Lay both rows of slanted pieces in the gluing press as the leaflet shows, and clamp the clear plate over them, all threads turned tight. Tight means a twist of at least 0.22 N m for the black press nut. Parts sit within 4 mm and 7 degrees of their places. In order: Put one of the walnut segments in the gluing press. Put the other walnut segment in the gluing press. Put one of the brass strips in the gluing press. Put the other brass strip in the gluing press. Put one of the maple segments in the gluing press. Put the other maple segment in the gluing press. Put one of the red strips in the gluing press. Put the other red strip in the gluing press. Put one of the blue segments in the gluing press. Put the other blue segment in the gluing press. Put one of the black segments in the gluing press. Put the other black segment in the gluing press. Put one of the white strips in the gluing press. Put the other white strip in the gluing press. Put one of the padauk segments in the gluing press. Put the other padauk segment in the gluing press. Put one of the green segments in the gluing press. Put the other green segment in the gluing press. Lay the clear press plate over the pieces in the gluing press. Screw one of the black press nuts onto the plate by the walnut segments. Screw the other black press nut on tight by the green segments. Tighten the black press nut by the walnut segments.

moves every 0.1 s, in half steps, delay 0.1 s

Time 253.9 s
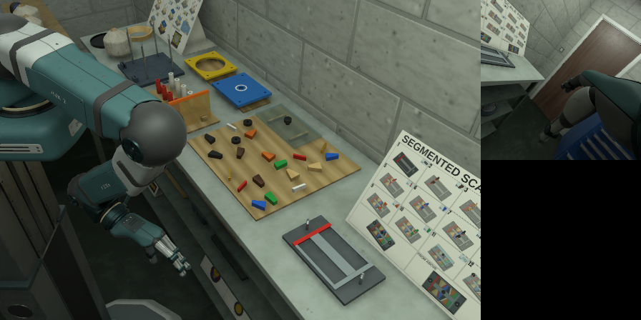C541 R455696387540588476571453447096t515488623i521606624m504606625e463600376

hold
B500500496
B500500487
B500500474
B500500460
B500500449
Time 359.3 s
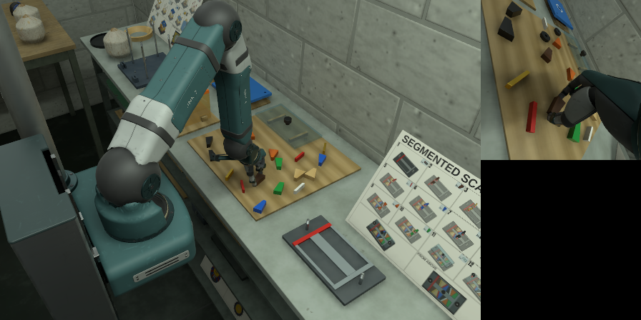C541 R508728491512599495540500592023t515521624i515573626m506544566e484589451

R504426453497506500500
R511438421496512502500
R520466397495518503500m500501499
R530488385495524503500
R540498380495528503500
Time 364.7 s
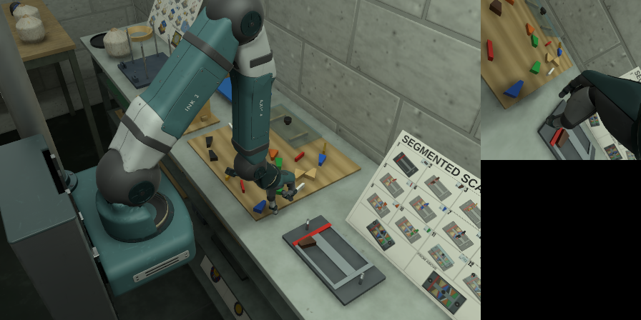C541 R522714451512599491567499575032t515515625i515579626m506543574e495574425

R435500621502466504500
R439502622500468503500
R443502624501470501500
R446500626503474503500
R450500627502478504500
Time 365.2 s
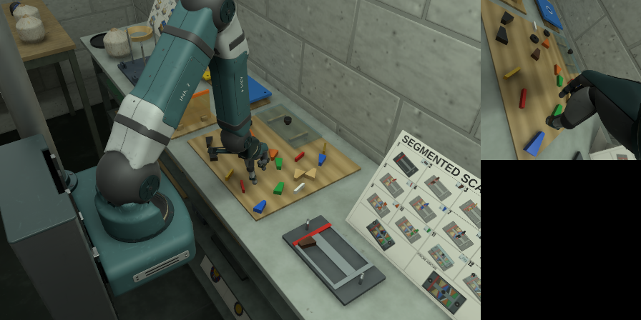C541 R507714482513599494542500591032t515515625i515579626m506543574e482575440

R456502630500480503500
R462502630501480501500
R467510624501484501500
R472524612501488501500
R481538587501492501500
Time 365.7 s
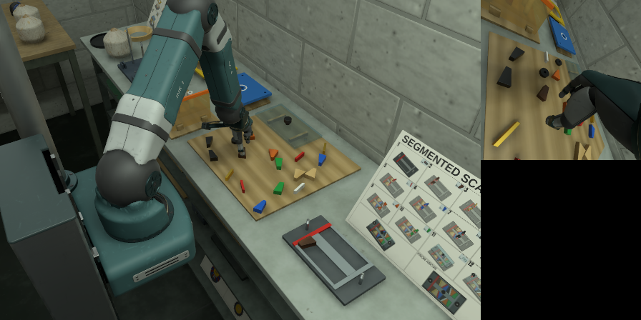C541 R498716515511599496526501597032t515515625i515579626m506543574e473582452

R489552552501496501500
R494546522503498500500
R496524507
hold
hold
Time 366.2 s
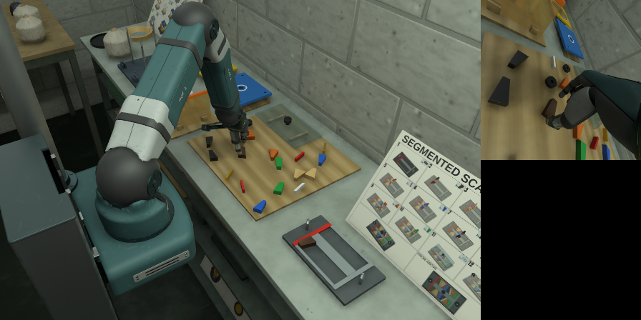C541 R496725525511599497522500597032t515515625i515579626m506543574e473594460

hold
hold
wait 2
R503508500
R503518500
R503522500
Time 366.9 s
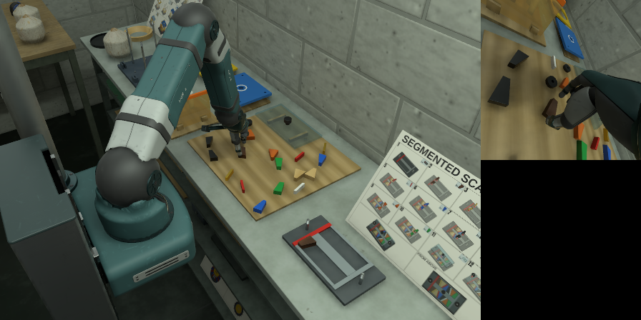C541 R496726525511599498523500597032t515515625i515579626m506543574e473594460

R501520499
hold
R500502500
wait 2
Rt500505500i500495500
hold
